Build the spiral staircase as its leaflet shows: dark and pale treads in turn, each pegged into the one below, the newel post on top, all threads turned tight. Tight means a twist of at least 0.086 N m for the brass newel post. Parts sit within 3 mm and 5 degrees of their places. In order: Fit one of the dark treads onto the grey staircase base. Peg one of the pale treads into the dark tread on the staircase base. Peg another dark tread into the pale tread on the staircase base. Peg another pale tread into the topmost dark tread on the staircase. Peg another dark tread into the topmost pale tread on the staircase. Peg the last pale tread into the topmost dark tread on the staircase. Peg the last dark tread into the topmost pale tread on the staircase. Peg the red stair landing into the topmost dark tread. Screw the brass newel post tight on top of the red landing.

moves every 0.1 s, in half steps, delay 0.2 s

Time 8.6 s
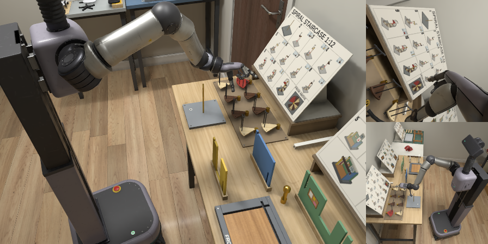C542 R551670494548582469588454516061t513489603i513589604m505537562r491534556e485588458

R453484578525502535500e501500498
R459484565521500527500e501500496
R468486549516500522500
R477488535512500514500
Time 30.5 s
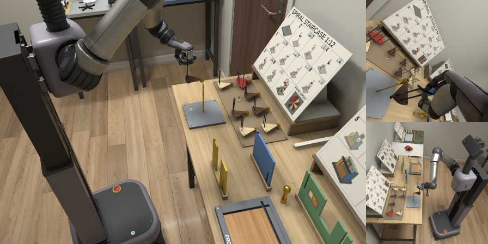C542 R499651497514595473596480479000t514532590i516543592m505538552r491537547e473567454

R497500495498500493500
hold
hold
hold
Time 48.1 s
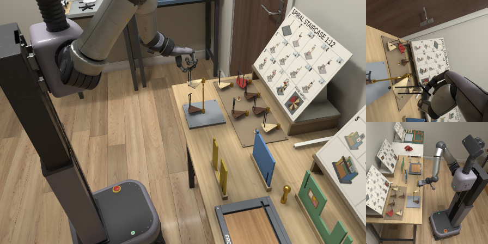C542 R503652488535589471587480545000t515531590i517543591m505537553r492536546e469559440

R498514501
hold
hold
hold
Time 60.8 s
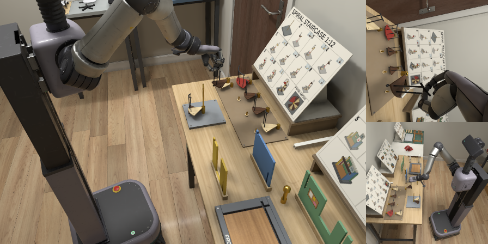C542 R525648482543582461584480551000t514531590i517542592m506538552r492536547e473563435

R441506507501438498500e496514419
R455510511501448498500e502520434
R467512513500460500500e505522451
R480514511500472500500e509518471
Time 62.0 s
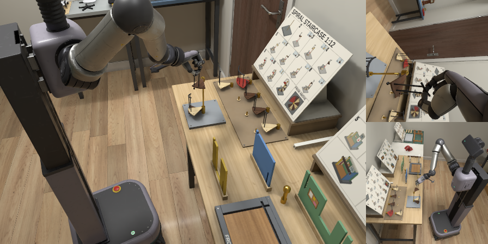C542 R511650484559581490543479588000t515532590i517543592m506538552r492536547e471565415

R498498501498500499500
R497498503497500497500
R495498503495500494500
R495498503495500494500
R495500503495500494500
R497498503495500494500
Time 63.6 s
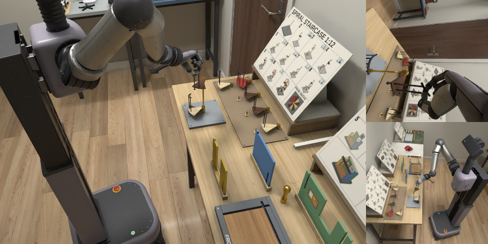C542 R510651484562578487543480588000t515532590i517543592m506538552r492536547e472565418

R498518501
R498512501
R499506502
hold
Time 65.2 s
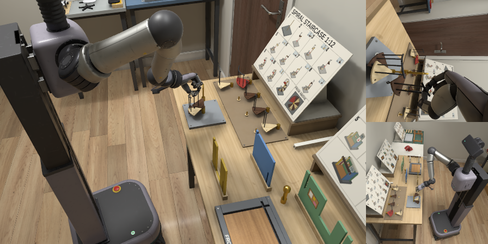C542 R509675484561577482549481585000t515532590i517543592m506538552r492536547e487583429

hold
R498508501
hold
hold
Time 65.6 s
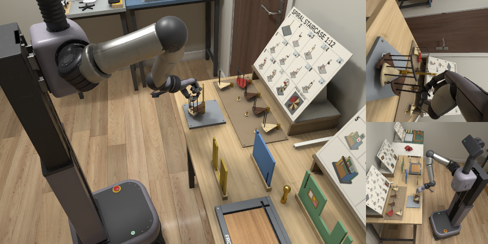C542 R508680484560577479553481583000t515532590i517543592m506538552r492536547e489589434

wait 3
R498498499501500498500
R496498499
R494502498501500496500
R494506498501500496500
R496508501
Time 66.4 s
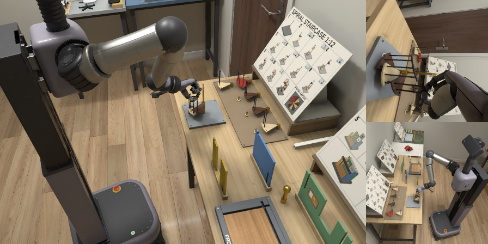C542 R508681484561577480553480583000t515532590i517543592m506538552r492536547e490589435

R498508501
R498506501501500498500
R498506501
hold
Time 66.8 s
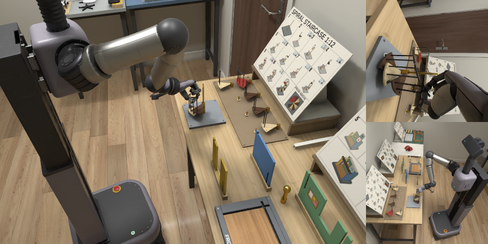C542 R508682484562576480552479583000t515532590i517543592m506538552r492536547e490591435

hold
hold
hold
hold
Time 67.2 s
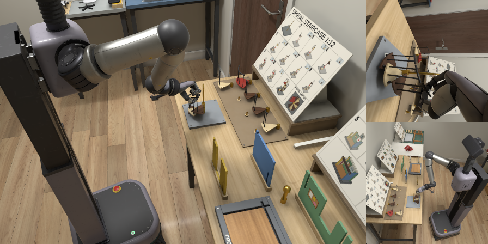C542 R508682484562576480552478583000t515532590i517543592m506538552r492536547e490591436

Rt501502499i500497498
Rt500499500i500499500
Rt500498500i500501500
Rt500497500i500503500
Rt500496500i500505500
Rt499492500i499511500m500499502r500499502
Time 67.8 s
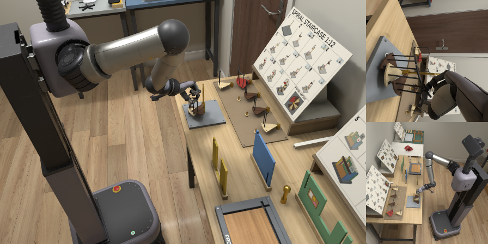C542 R508683484562576480552479583000t515530590i516543592m506538552r492536547e490592436

Rt499492500i498511500m500499506r500498505
Rt499495500m500499507r500498505
Rm500499506r500499505
Rm500500504r500500504
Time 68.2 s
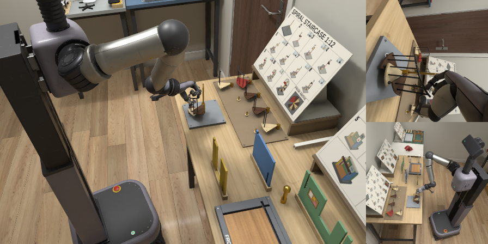C542 R508683484562576480552479583011t514522590i515555592m506537556r492534550e490592436

R499488502r500500503
R499470502
R505446497m500500501r500500501
R515422492500504500500e473438452
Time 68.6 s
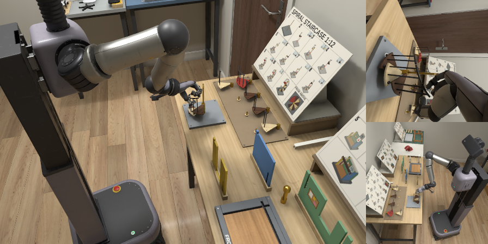C542 R508682484562576480552479583012t514522590i514556592m506536561r492534555e490591436

R540422479499510502500
R571440465499518502500
R603466452499526502500
R621486445499534502500
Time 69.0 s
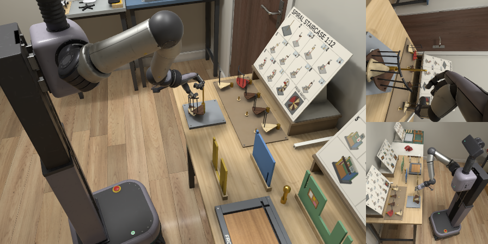C542 R511671482562576478554479581012t514522590i514556592m506536562r492534555e487583430

R633494442499538502500e498504479
R637496444499540502500e504510493
R640498447499544502500e512518510
R641498451499548502500e516522530
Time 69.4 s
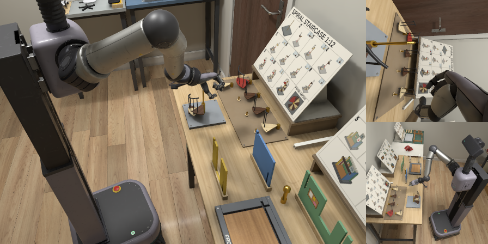C542 R530669473556576468568480570012t514522590i514556592m506536562r492534555e485580424

R641502462499554502500e523534553
R642510473499562502500e529554576
R631528488499566502500
R613550507499568502500
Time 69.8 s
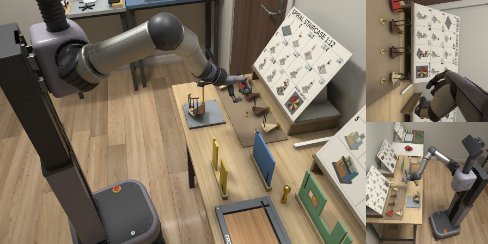C542 R552669465544577454585481550012t514522590i514556592m506536562r492534555e487583427

R587564523501562502500
R560568529501550502500
R534558527501536502500
R514538517
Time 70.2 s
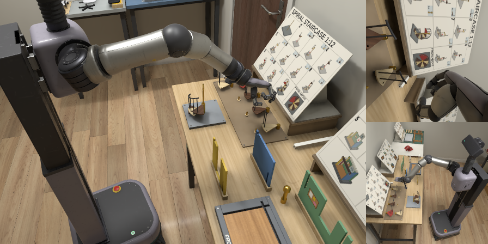C542 R570676464524577441597483517012t514522590i514556592m506536562r492534555e492597443

R501518511500510500500
hold
hold
hold
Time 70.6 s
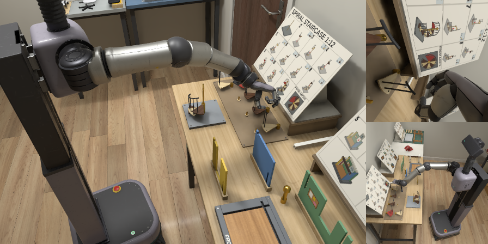C542 R573683467516578439599484505012t514522590i514556592m506536562r492534555e492612452

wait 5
R496498501
hold
hold
hold
R496504499
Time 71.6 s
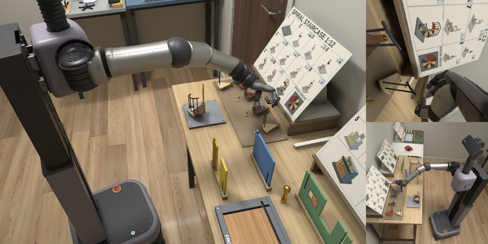C542 R573683467516578439599484505012t514522590i514556592m506536562r492534555e491612453

R496514499
R496526499
R496534501
R496534501501500498500
R494530500
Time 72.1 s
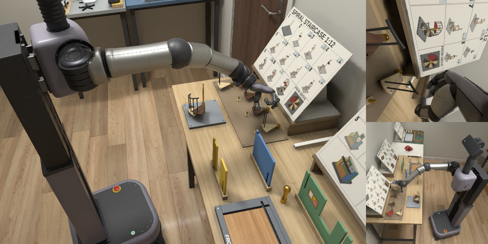C542 R573684467516578439599484505012t514522590i514556592m506536562r492534555e491614453

R496518501
hold
hold
hold
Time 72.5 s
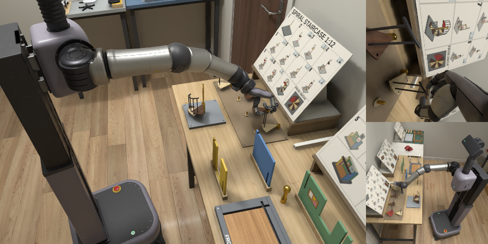C542 R572690467516578439599483504012t514522590i514556592m506536562r492534555e491618454

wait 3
R498498501t501505500i501495500
R499500502
Ri500495500
Rt500502500i500495500
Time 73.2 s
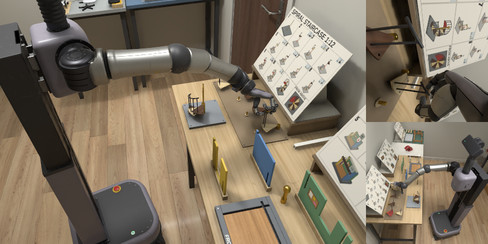C542 R572691467516578440598483504009t514524590i515554592m506536562r492534555e491618454

Ri500495500
Rt500502500i501494500
Rt500502500i501495499
Rt500504500i501495499
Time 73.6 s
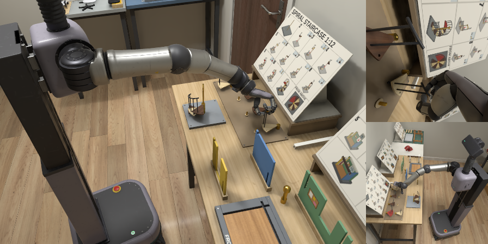C542 R573691467516578440598483505003t515527590i515548592m506536562r492534555e491619455

Rt500504500
Rt500504500
Rt500500499
Rt500502498i500497498m500500498r500500498
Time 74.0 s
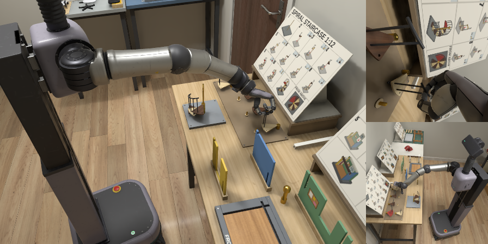C542 R573691467516578440598483505000t515530591i516543592m506536562r492534555e491619455

Rm500500497
Rt501504499i501496498r500500497
Rm500500497
Rr500500498
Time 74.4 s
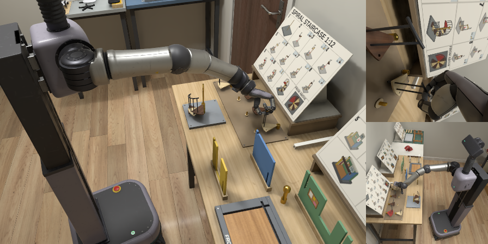C542 R573691467516578440598483504000t515531590i516542591m506536560r492534554e491619455

Rm500500497r500500498
R498496501r500500498
R498490501t500504498i500496498m500500498r500501498
R496482501m500501498r500501498
R496470499
R498460499i501496497r500501499
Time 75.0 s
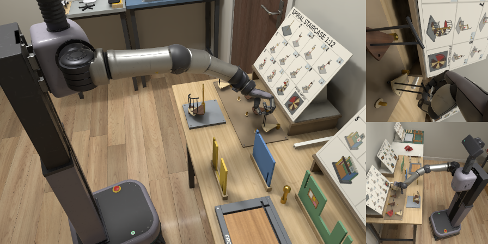C542 R573691467516578440598483504000t515531590i517542591m506536556r492534550e491619455

R498454501m500500499r500501499
R498456501
R498468501
Rr500500499
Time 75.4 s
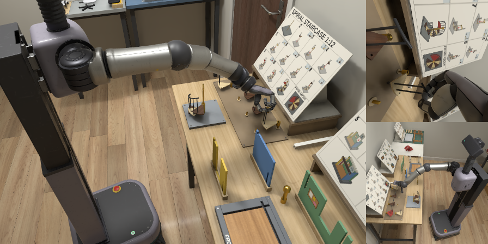C542 R573686467516578440598483505000t515531590i516542591m506537554r492536548e491614453

hold
hold
hold
R496482501
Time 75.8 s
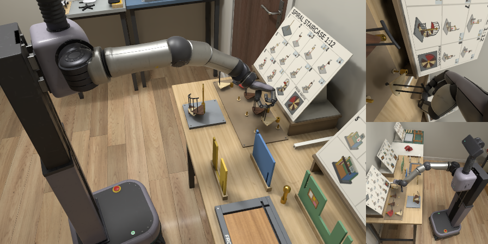C542 R573682467516578439598483505000t514531590i516542591m506537554r492536547e491611452

R496466501500498500500
R496438501
R492416500500496500500
R483396501500488500500
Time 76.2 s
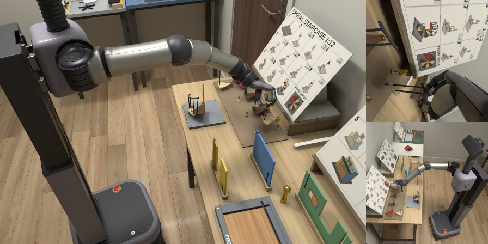C542 R573681467516578440598483505000t514531590i516542591m506537554r492536547e492610452

R470386501500480500500
R453388504500466500500
R436400503500454500500
R423418506501442498500
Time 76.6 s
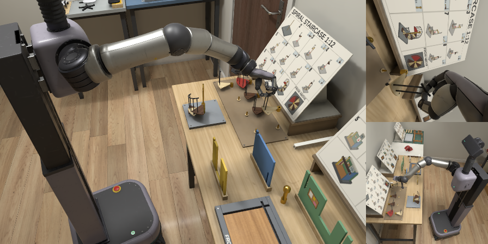C542 R571667467519578441598483510000t514531590i516542591m506537554r492536547e491597447

R414434507501436498500
R409450510501432498500e454436390
R409462512501432498500e457456388
R412474515501430498500m500501499e459476389
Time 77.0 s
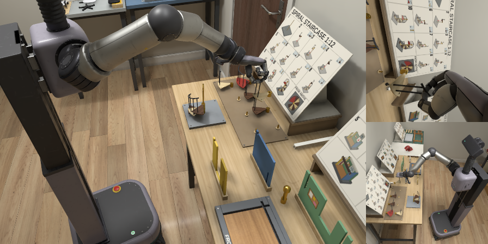C542 R562652468536578448591482537000t514531590i516542591m506537554r492536547e485579433

R413482517501430498500e461492394
R416490520501430498500
R417496525502430499500
R418498527502430499500
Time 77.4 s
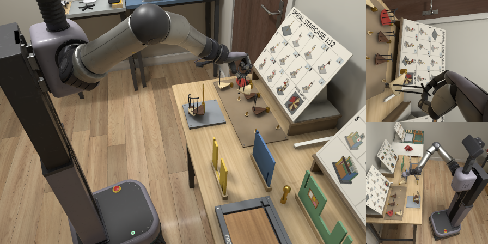C542 R549647470553577465571481568000t514531590i516542591m506538553r492536547e479574415

R420500530502430499500
R423500533502432499500
R426500536502432501500
R430502537500434500500
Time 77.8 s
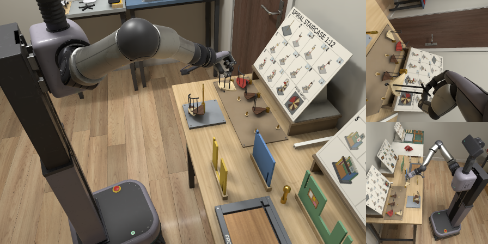C542 R536647475563577489541480589000t514531590i516542591m506538553r492536547e473576401

R434504536500436500500
R444510533500446500500
R456512526500458500500
R471514518500472500500
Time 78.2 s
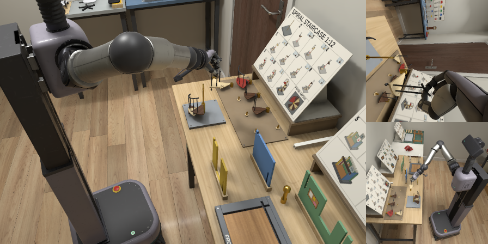C542 R525647481563577512506479598000t514531590i516542591m506538553r492536547e471580394

R484512512
R492510506
hold
R497500503502498501500
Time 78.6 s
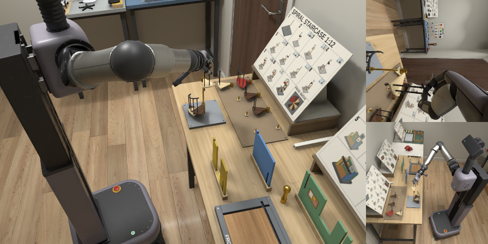C542 R519649484560576524488479597000t514531590i516542591m506538553r492536547e471583392

Rt502505498
hold
hold
hold
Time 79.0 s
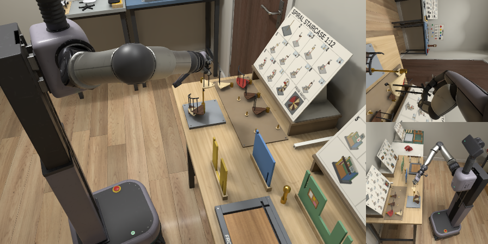C542 R519650485559576525486479597000t514531590i516542591m506538553r492536547e472584392

hold
Rt501503498i500497498
R499500502t501502499i500498499m500499502r500500501
Rm500499503r500499502
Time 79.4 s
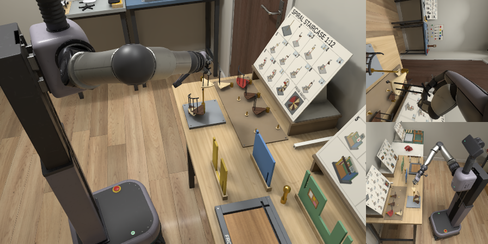C542 R519650485559576526486478597000t515531590i516542591m506538553r492536547e472584392

Rr500499503
R499500502m500500502
hold
hold
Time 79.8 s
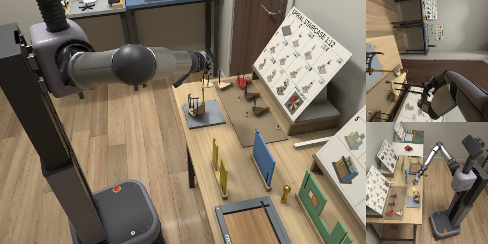C542 R519650485559576526486478597000t515531590i516542592m506537555r492535549e472585392

hold
R498500501499500498500
hold
R496500501500500494500i501497498
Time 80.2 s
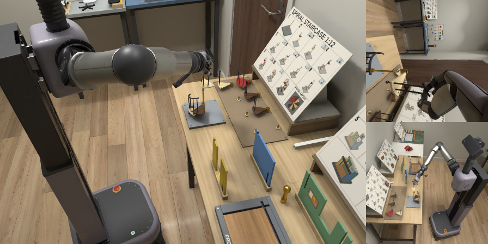C542 R519650485559576526486478597000t515531590i516542592m506537556r492535550e472585392

R496500501500500492500
R496500501500500492500
R496500499500500494500r500500499
R498500501499500496500t501503498m500500499
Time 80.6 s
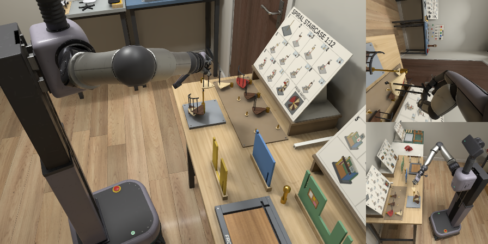C542 R519650485561575525486479597000t515531590i517542591m506537556r492535550e472585391

R498500501
hold
hold
hold
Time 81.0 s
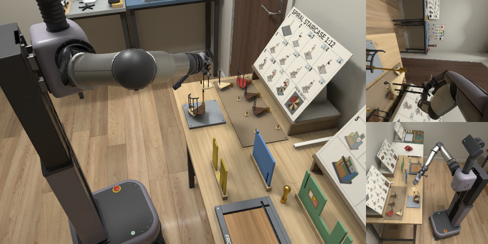C542 R519650485563573525485479597000t515531590i517542591m506537556r492535549e472587391

Ri500496498m500500499r500501499
R499498502t500504498
R501498502
R501498502502500499500
